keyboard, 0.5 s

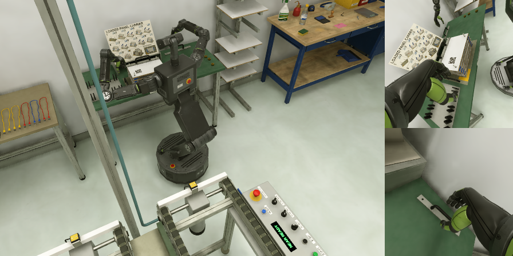R -185 1428 2527, 1 100 0, -67 0 74, 50, tips 15 15 124, 21 80 126, 4 79 125, -12 80 121, -28 82 109. L -561 1278 1824, 0 100 0, -39 0 -92, 50, tips 15 -15 124, 21 -79 125, 4 -79 125, -13 -80 121, -28 -81 110. Base. Camera 2442, -1 73 68, 100 1 0

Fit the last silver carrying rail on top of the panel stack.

R> d8 f69 w50 e3 x1 L> x1
